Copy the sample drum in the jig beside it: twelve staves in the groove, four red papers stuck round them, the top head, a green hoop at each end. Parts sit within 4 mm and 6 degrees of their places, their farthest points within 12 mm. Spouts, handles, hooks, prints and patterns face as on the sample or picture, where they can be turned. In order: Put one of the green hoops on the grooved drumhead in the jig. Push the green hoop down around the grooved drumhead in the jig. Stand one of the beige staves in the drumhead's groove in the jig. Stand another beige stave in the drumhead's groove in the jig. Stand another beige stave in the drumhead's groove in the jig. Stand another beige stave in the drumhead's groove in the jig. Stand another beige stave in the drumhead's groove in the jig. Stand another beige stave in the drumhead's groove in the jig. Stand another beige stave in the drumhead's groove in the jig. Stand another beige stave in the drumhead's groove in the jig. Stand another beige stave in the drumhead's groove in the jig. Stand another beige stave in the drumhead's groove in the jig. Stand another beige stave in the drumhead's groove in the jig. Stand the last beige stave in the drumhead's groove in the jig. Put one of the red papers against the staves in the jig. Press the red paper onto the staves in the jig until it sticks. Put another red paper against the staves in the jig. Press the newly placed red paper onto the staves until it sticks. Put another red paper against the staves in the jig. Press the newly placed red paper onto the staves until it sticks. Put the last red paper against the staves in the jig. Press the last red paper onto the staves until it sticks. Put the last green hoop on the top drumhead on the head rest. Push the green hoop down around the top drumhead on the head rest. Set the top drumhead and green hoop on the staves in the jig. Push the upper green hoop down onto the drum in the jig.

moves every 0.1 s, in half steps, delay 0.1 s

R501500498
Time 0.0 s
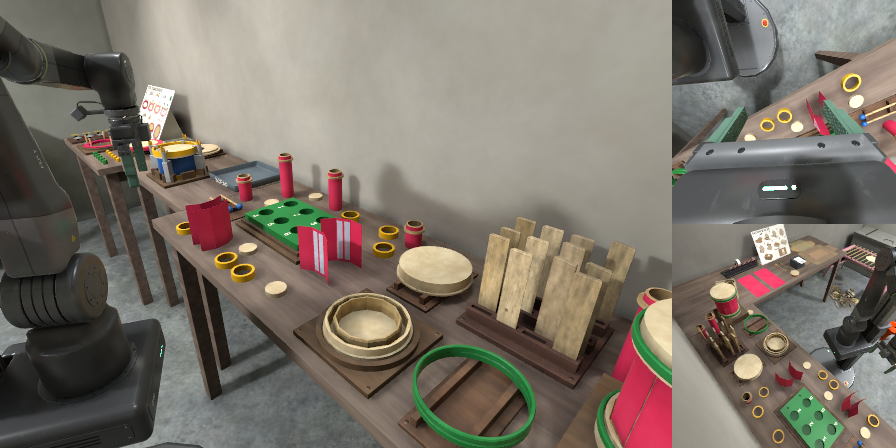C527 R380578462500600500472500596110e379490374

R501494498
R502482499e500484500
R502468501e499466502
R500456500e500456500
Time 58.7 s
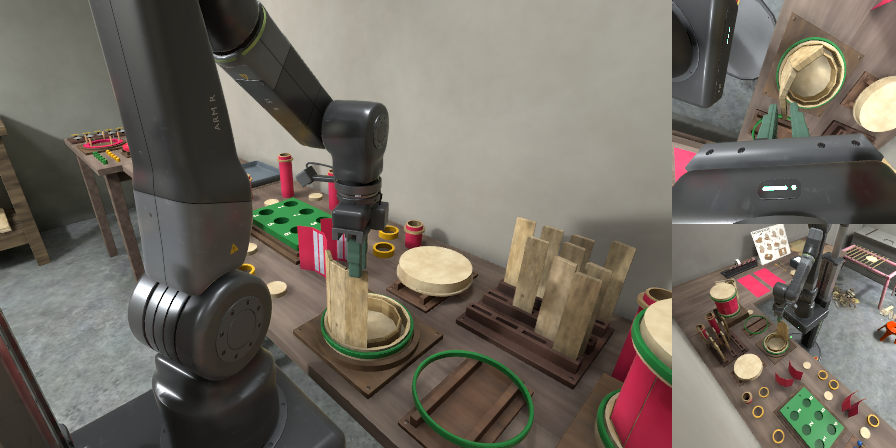C527 R506591381500600500533500594017e461466336

R582490525500514500500
R605500532500518500500
R619502536500520500500
R623502537501520498500
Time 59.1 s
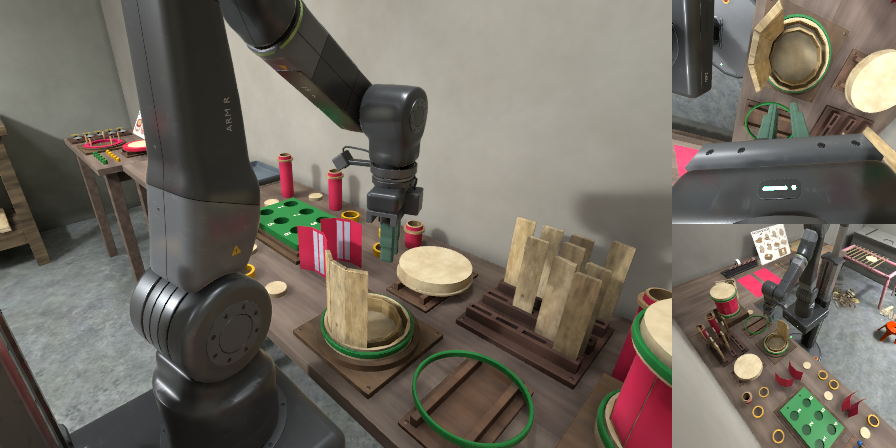C527 R522588386500600500542500591017e468467345

R623500537501522498500
R623500537501522498500
R623502537498520499500
R623502537498520499500
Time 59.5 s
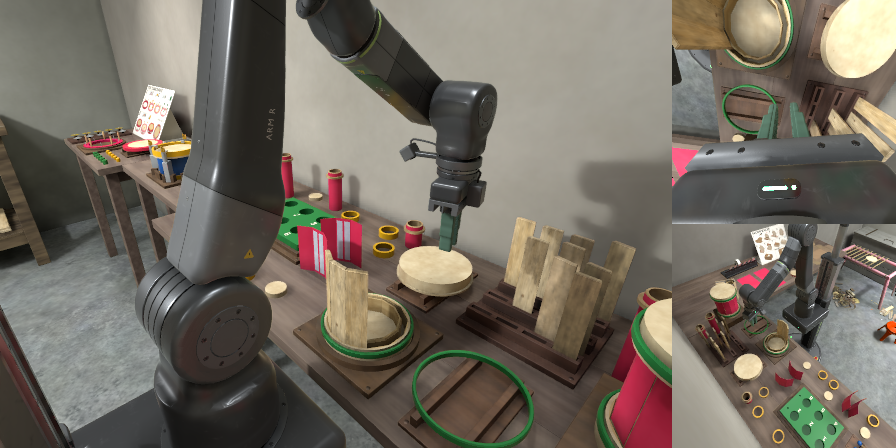C527 R549588394500600500556500583017e486472358

R623500537501522498500
R619500534501520498500
R615500533501520498500
R598500530501518498500
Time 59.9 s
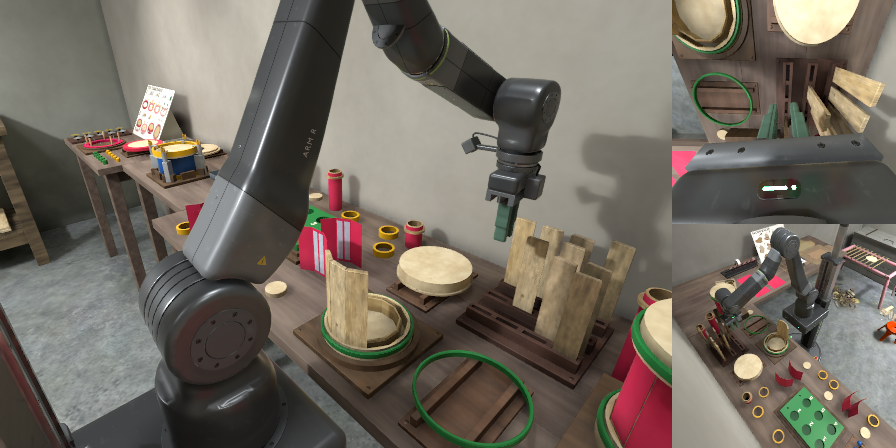C527 R576588402499600499568501573017e505482368

R573498523501512498500
R542498514501508498500
R517498505
hold
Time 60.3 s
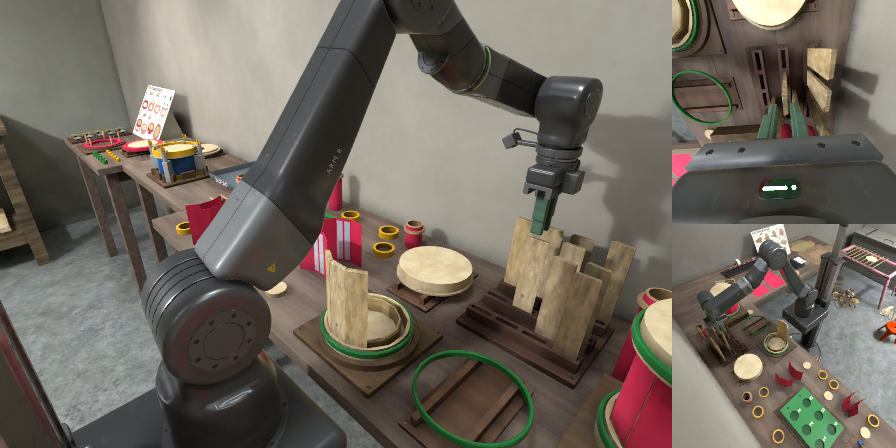C527 R593589407499600499575501566017e516491374

hold
R496498499
hold
hold
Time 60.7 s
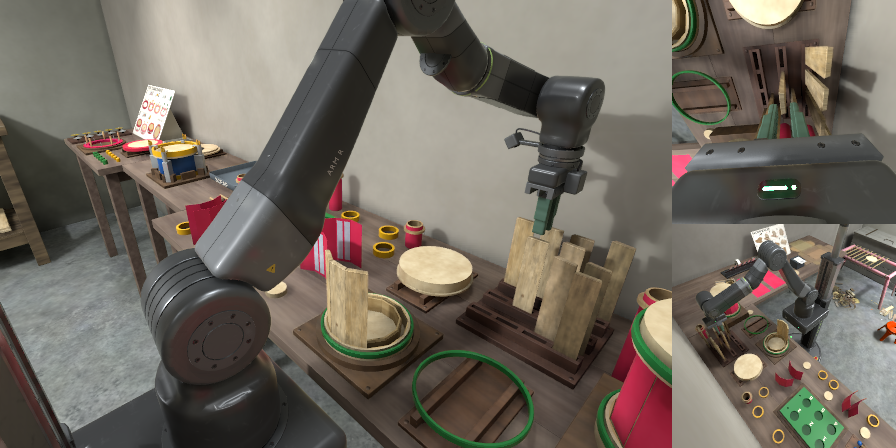C527 R594589408500600500575500566017e516491374

R496496499
hold
R496498499
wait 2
R499520498
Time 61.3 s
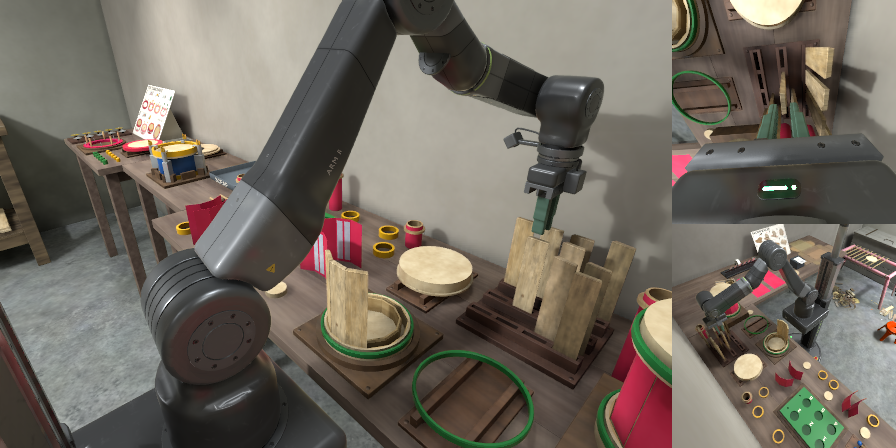C527 R593588408500600500575500566017e516491374

R497542497502498501500
R499548498
R499538498
R498520499
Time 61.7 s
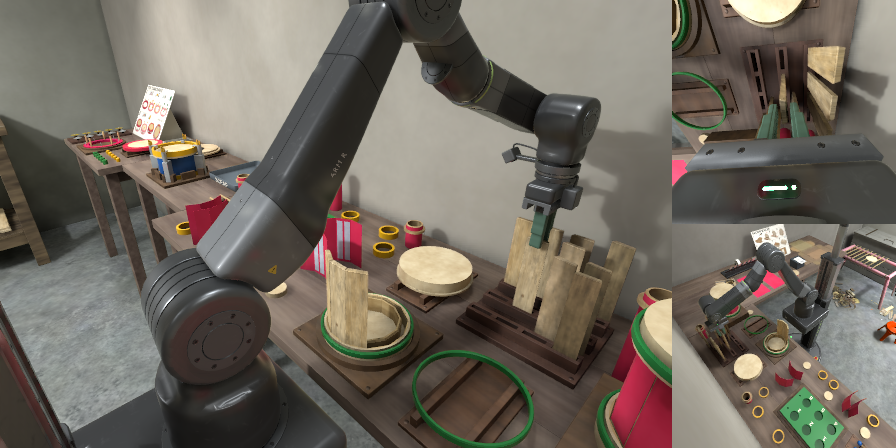C527 R593597407499600500575500566017e518493375

hold
R496498499
hold
R498498499500500500483
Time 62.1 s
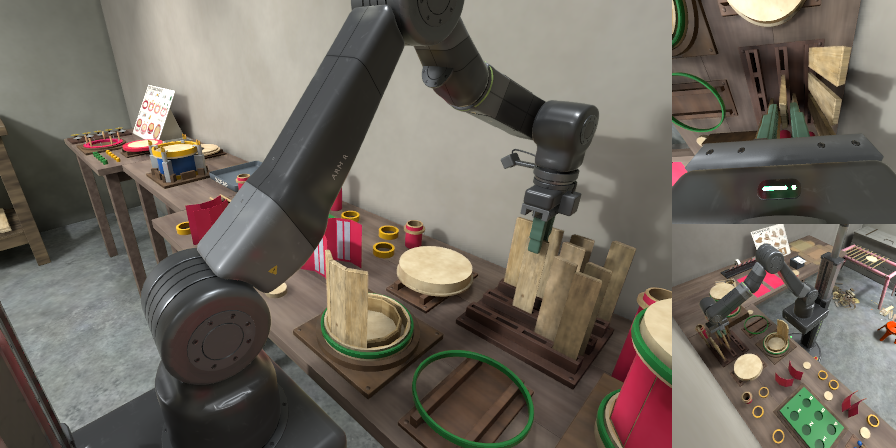C527 R593598407500600500575500566017e519494375

hold
hold
hold
hold
R498490499
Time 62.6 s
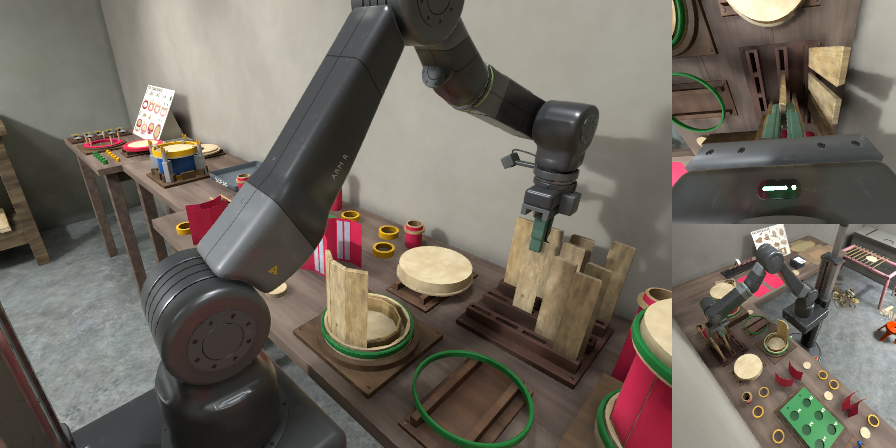C527 R593598407500600500575500566007e519494375

R496476499
R495452496501498498500
R489432495501496498500
R468424487500488500500
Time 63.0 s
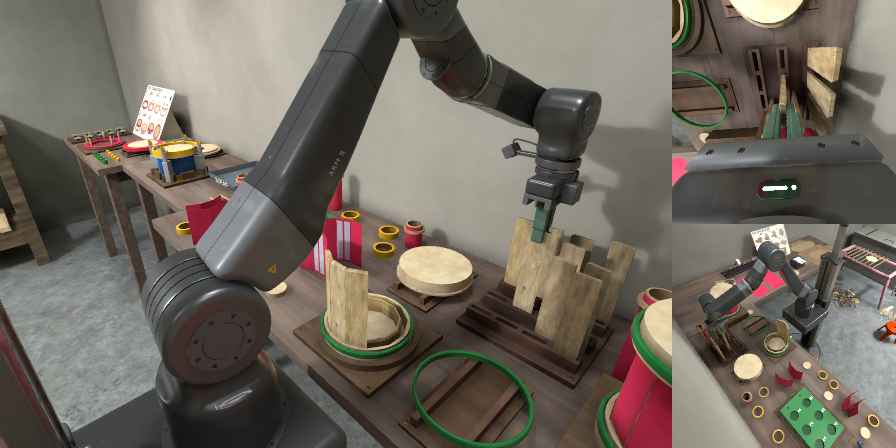C527 R593591407500600501574499567007e517492374

R445430480500480500500
R418456468500468500500
R397484460499460502500
R384502455499456502500
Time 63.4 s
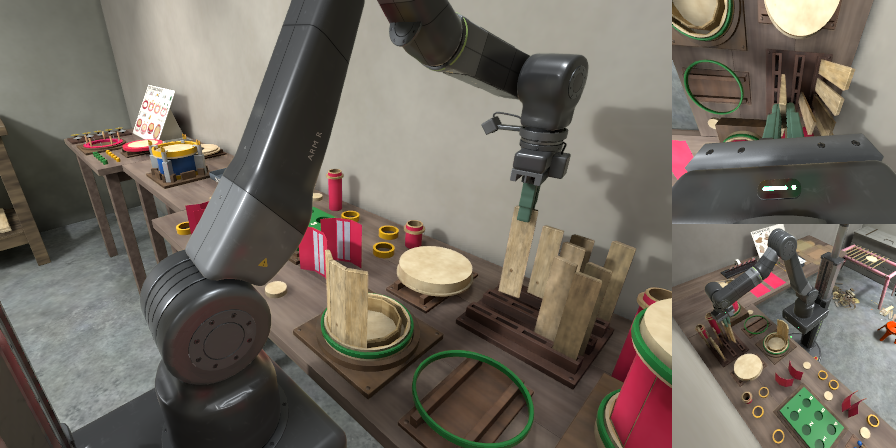C527 R579580402500600501560499580007e505482367

R380510453500454500500
R380512453500454500500
R380512453498454501500
R380514453498454501500
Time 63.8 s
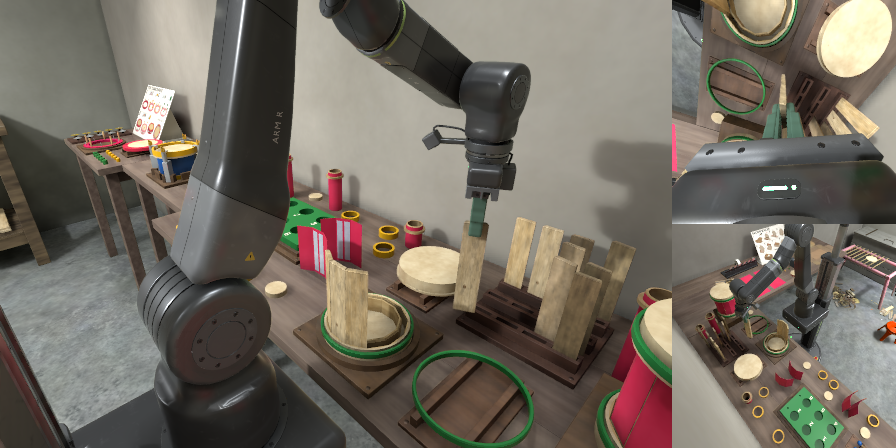C527 R553582392500600501530499596007e487472357

R380514453499454502500
R384512455499456502500
R392512457499458502500
R414510465500466500500
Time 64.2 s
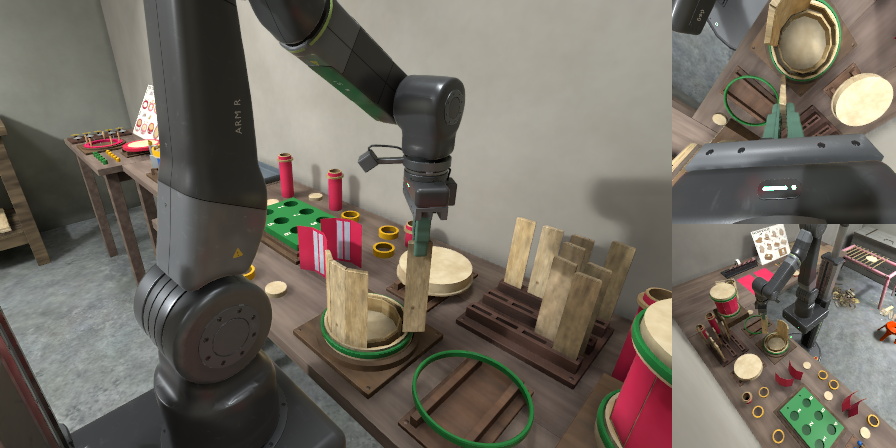C527 R528585382500600500496500600007e471467345

R441506475502476501500
R470502487
R492500498499498502500
hold
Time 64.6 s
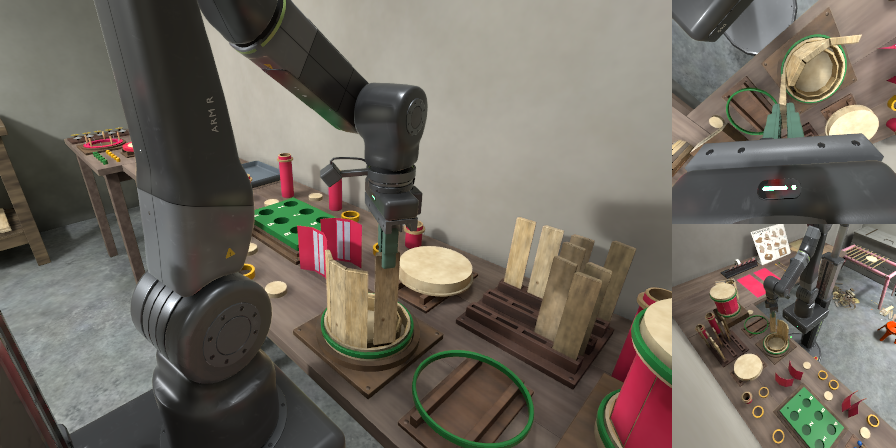C527 R517586377500600501481499598007e462466336

hold
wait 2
R500500500
R502502501
hold
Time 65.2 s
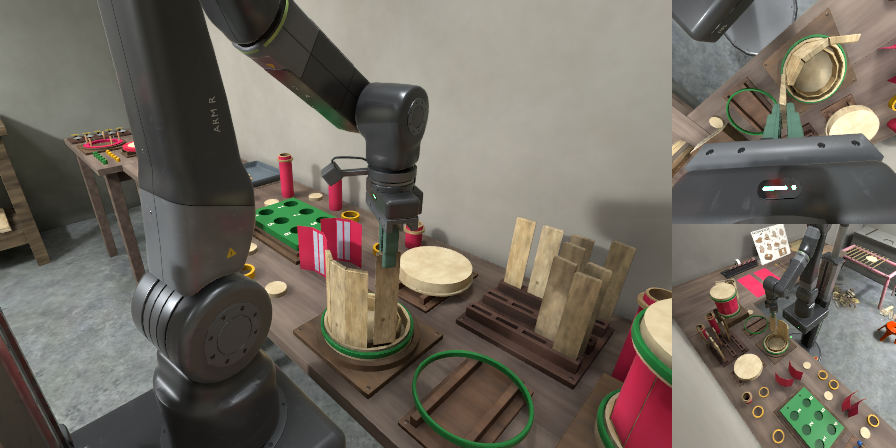C527 R517586377499600500481500598007e462466337

hold
hold
R491502508
R484506514500498500500
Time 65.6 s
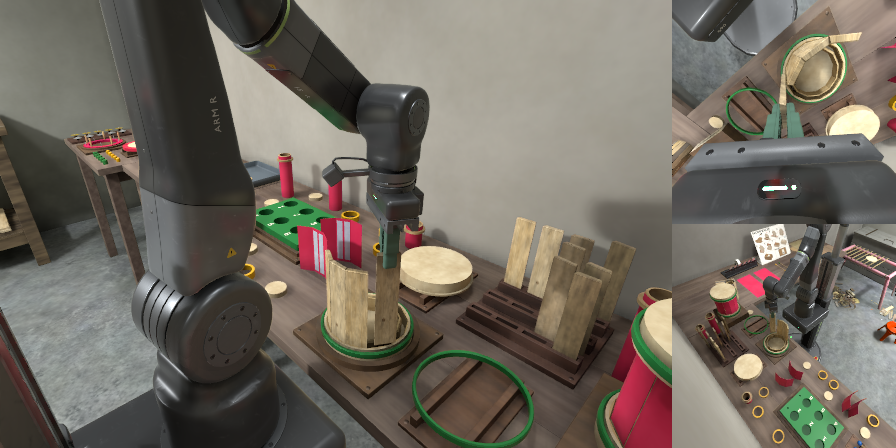C527 R517587378499600500481500598007e462466337

R486510513
R491516508
R497526503
R498534499
